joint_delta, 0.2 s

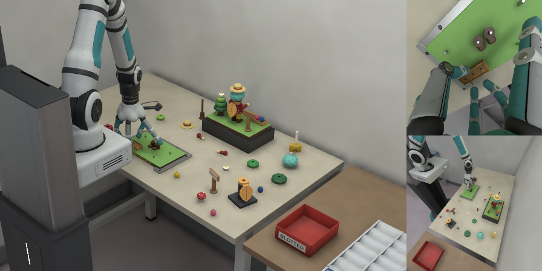R joints -27 29 130 0 22 -151, 407 178 54, 0 0 -100, -100 3 0, 39, tips 0 -28 147, 110 -35 132, 16 22 147, -16 22 147, -108 -35 133. Torso joints 710. Base. Camera -803 -1252 1176, 64 57 -51, 67 -74 2

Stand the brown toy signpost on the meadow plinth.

R505481506500514510507t500496500i502499498m503504500r497504500l496499496 B500500500
